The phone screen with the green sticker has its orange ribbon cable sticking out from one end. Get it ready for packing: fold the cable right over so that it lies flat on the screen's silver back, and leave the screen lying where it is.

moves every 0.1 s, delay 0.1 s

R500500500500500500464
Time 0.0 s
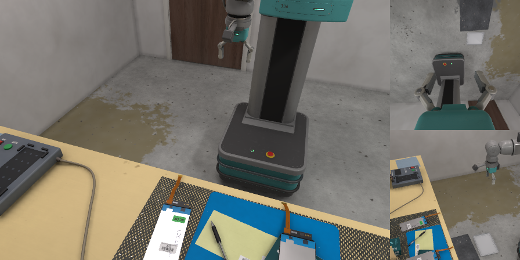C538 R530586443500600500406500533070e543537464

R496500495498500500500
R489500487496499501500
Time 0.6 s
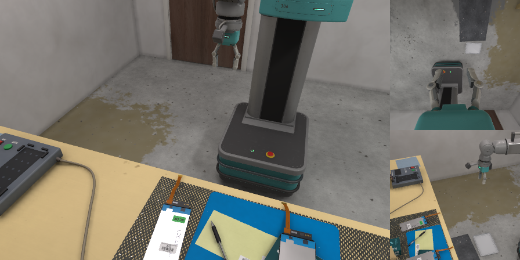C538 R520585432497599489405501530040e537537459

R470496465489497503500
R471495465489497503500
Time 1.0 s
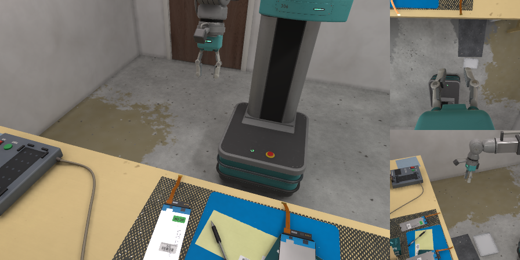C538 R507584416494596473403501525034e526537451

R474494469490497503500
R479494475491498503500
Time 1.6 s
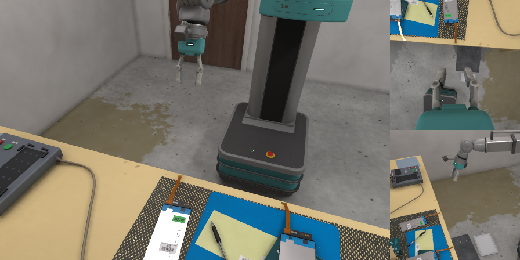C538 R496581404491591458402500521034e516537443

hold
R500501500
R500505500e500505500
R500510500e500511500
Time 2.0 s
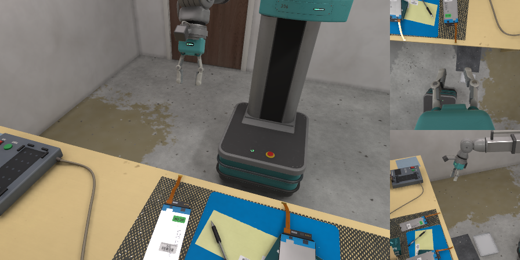C538 R496581404491591459402500521034e516538443

R500516500e500516501
R500521500e500520500
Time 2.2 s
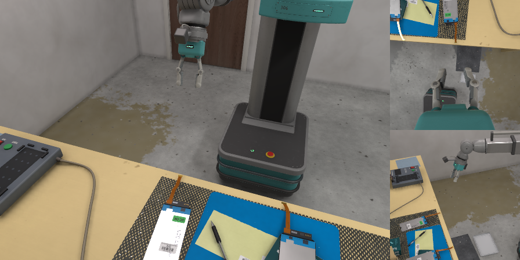C538 R496583404491591459402500521034e516539443

R500525500e499522499
R500529500e499522498
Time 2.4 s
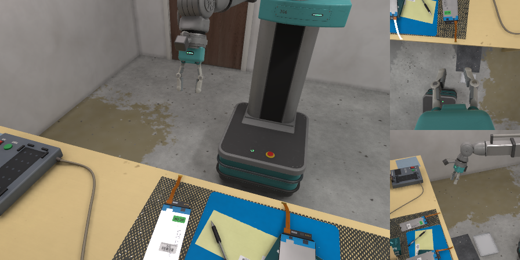C538 R496588404491591459402500521034e516543443

R500528500e499522498
R500528500e499522499
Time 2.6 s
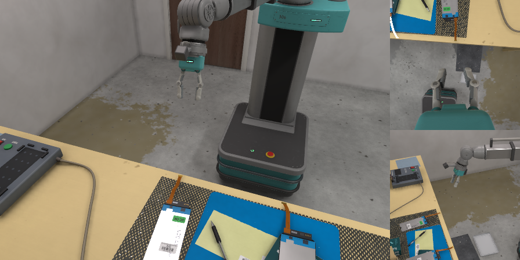C538 R496594403491591460402500521034e516551442

R500527501e500522500
R500527501e500522500
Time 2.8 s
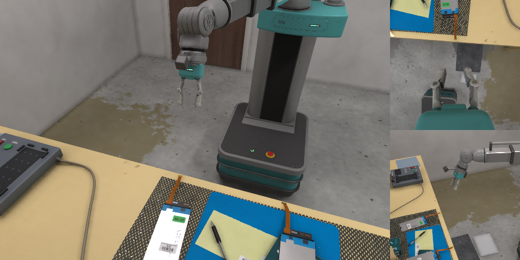C538 R496599404491591460402500521034e516556442

R500526500e500522500
R500528500e500522499
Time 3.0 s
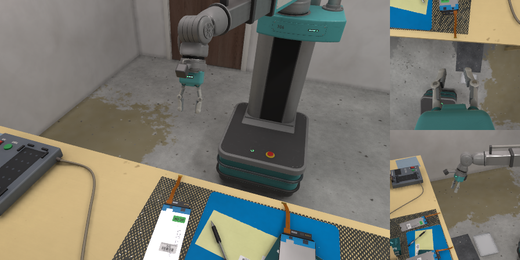C538 R496604404491591460402500521034e516561443

R500527500e500522499
R500527500e500522500
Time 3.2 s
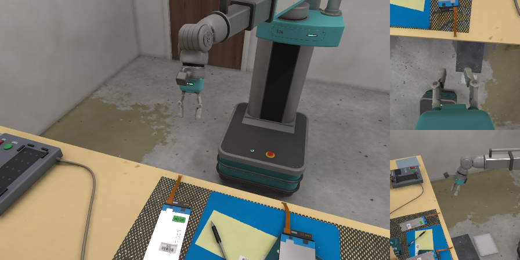C538 R496608404491591460402500521034e516564442

R500528500e500522500
R500526500e500522500
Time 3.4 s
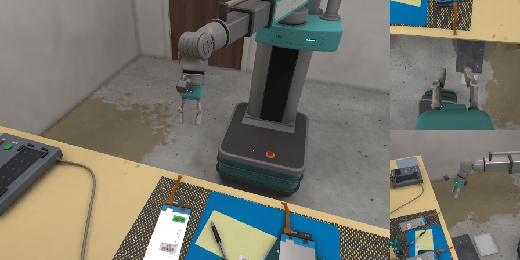C538 R496613404491591460402500521034e516569442

R500527500e500522500
R500527500e500522500
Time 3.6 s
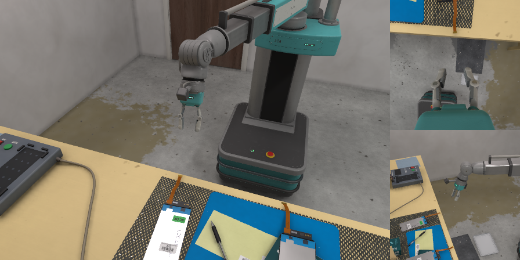C538 R496618404491591460402500521034e516574442

R500528500e500522500
R500526500e500522500
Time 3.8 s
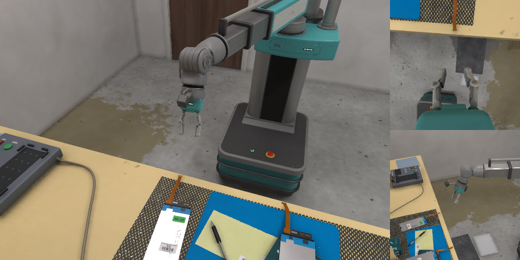C538 R496624404491591460402500521034e516581442

R500524500e500522501
R500521500e501522503
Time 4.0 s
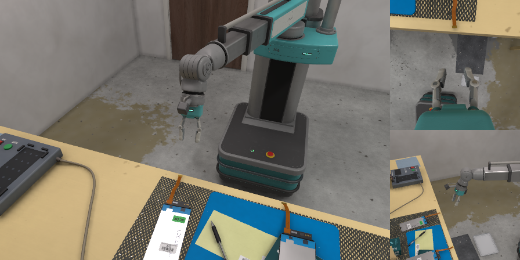C538 R496628404491591460402500521034e516583442

R501515501e501516502
R501508501e500508501
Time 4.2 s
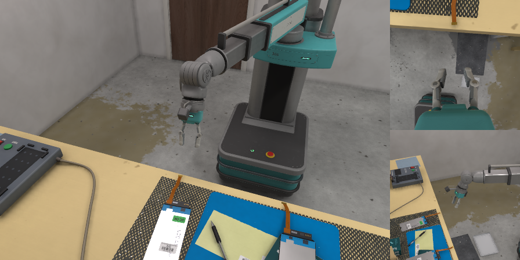C538 R496634404491591459402500521034e516590443

R500501500
hold
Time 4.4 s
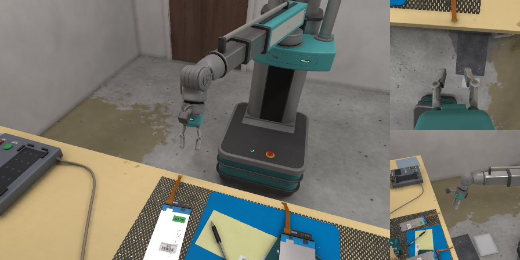C538 R497635404491591459402500521034e516591443

hold
hold
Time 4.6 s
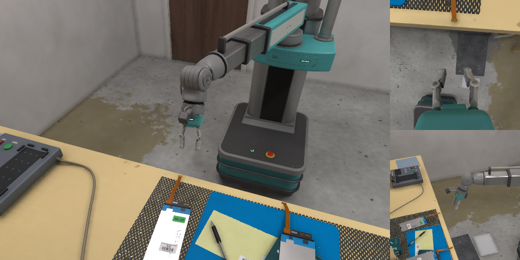C538 R497635404491590458402500521034e516591443

R497501484501500500466
R494502467503500499500
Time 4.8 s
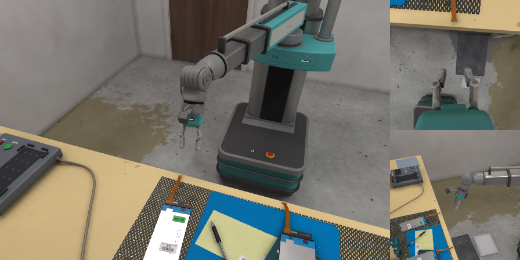C538 R496635401491591459402500521034e516590441

R492503458504500499500
R491503460505500499500
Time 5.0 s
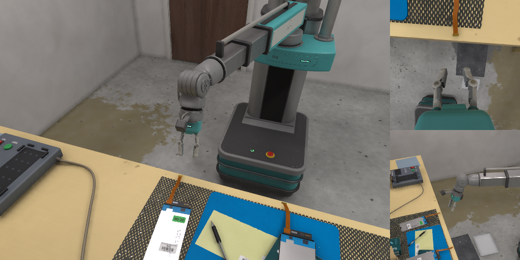C538 R494635392492592462402500521023e513591431

R494504471508500499500
R497506484511499498500
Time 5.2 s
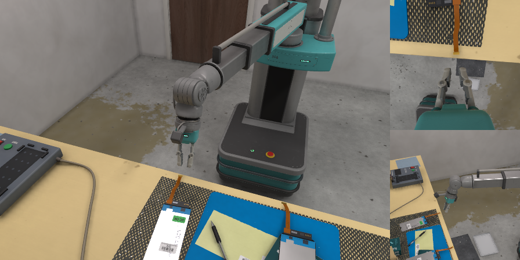C538 R493636386492593465402500521010e512591425

R499506493513500497500
R499505496514500497500
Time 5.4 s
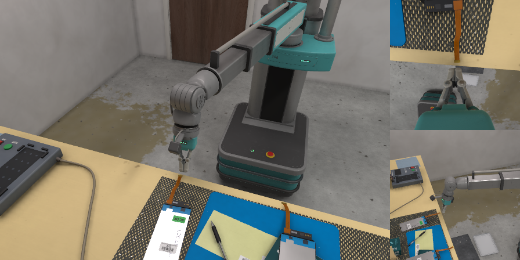C538 R492638383495597476402500521000e509591415

R500504498514500497500
R500502499513500497500
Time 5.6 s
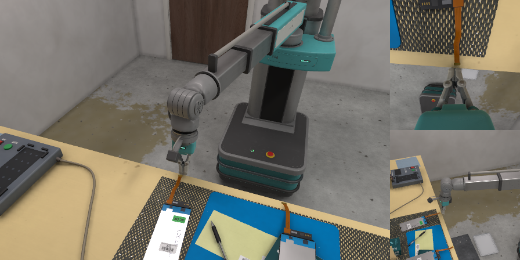C538 R492639383497599486402500521000e508590410

R500503498512500498500
R500503498510500498500
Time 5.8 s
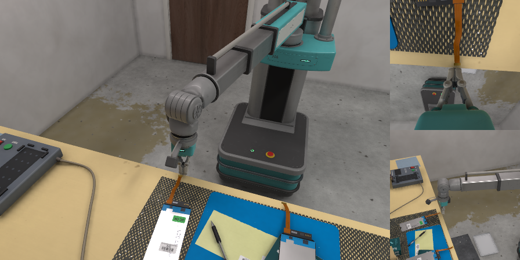C538 R492638383498600495402499521000e507590405

R500503499506500498500
hold
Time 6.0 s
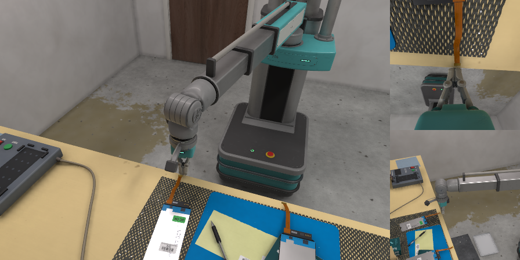C538 R492638383499600499402499521000e507590403

hold
hold
R500503499
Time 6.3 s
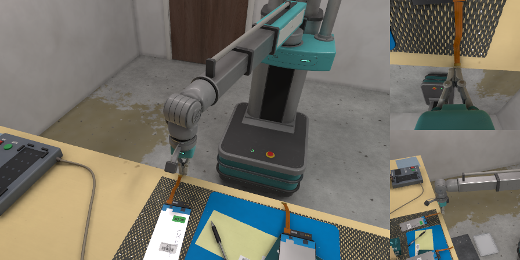C538 R492638383499600499402499521000e506590403

R500501499
R500499499
hold
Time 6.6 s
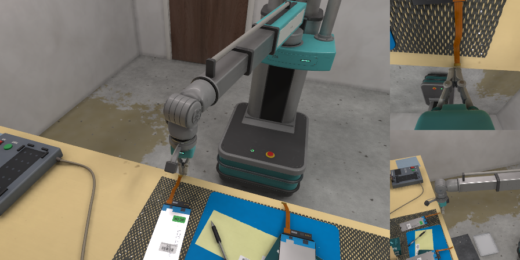C538 R492638383499600500402499521000e506590403

hold
hold
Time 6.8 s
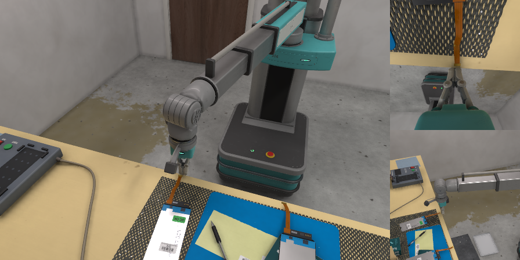C538 R492638383499600500402499521000e506589403

R500499501506500499500
R500498501510500498500
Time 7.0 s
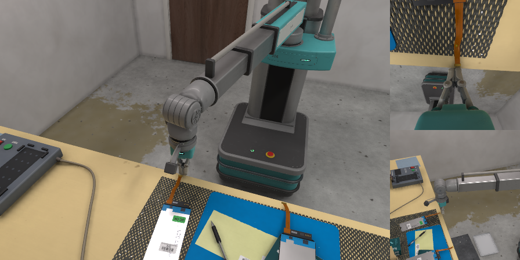C538 R492638382500600500402500521000e506589403

R499499498503500499500
R499500496494500501500
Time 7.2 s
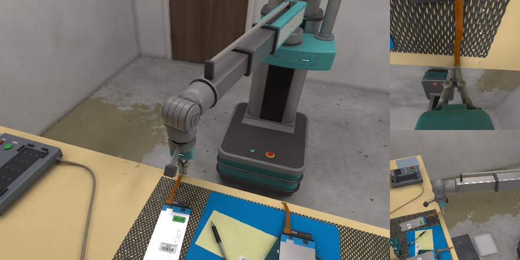C538 R492638382501600508402500521000e505589399

R499500496490500502500
R499500496490500502500
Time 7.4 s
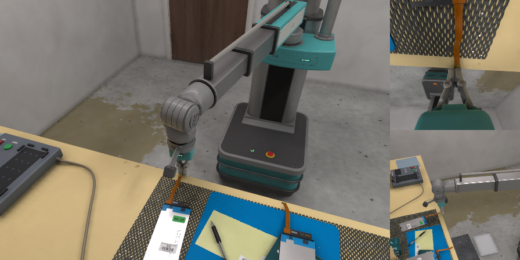C538 R492638382500600502402500521000e506589402

R499499498490500502500
R500498498490500502500
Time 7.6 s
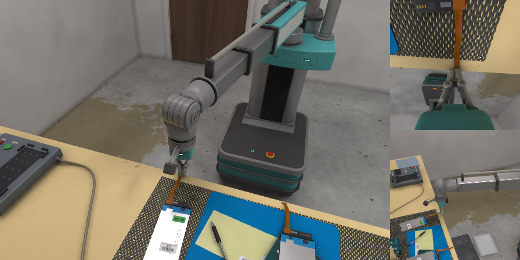C538 R492638381499600495402500521000e507589404

R500497499489500502500
R500497499489500502500
